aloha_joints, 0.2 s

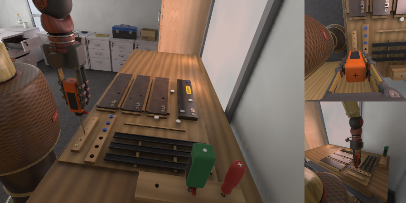R joints 23 -10 35 124 0 30 83, 346 -137 182, 1 -1 -100, 96 -28 1, 41. Torso joints 279. Base. Camera 494 -615 487, 18 81 -55, 98 -17 6
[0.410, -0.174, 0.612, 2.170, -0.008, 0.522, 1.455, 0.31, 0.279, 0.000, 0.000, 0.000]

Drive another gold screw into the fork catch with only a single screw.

[0.409, -0.172, 0.615, 2.171, -0.009, 0.518, 1.456, 0.15, 0.278, 0.000, 0.000, 0.000]
